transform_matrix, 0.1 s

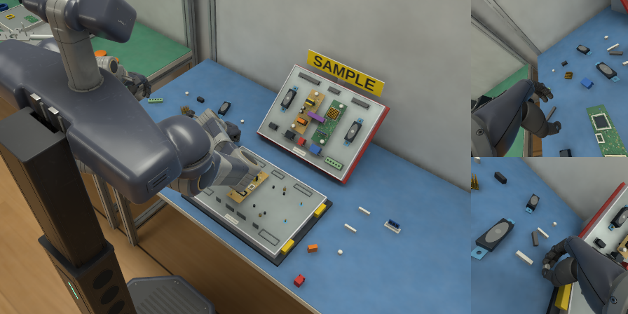R 549 99 816, 0 0 -100, 100 10 0, 6, tips 15 35 124, 23 55 125, 6 57 125, -10 40 60, -21 40 54. L 418 399 953, 0 0 -100, -98 -21 0, 52, tips 15 -13 124, 24 -80 125, 6 -80 125, -10 -40 66, -21 -39 60. Base. Camera -307 -677 1978, 52 44 -73, 65 -76 1
right matrix: -0.098 0.995 -0.002 0.549 0.995 0.098 0.000 0.099 0.000 -0.002 -1.000 0.816; gripper: 0.006; thumb: 0.015 0.035 0.124; index: 0.023 0.055 0.125; middle: 0.006 0.057 0.125; ring: -0.010 0.040 0.060; little: -0.021 0.040 0.054
left matrix: 0.207 -0.978 0.002 0.418 -0.978 -0.207 -0.001 0.399 0.002 -0.002 -1.000 0.953; gripper: 0.052; thumb: 0.015 -0.013 0.124; index: 0.024 -0.080 0.125; middle: 0.006 -0.080 0.125; ring: -0.010 -0.040 0.066; little: -0.021 -0.039 0.060
base: 0.000 0.000 0.000

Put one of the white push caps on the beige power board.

right matrix: -0.098 0.995 -0.002 0.549 0.995 0.098 0.000 0.099 0.000 -0.002 -1.000 0.825; gripper: 0.000; thumb: 0.015 0.043 0.122; index: 0.022 0.051 0.124; middle: 0.006 0.054 0.124; ring: -0.010 0.041 0.058; little: -0.021 0.040 0.053
left matrix: 0.207 -0.978 0.002 0.418 -0.978 -0.207 0.000 0.399 0.000 -0.002 -1.000 0.953; thumb: 0.015 -0.012 0.124; ring: -0.010 -0.041 0.066
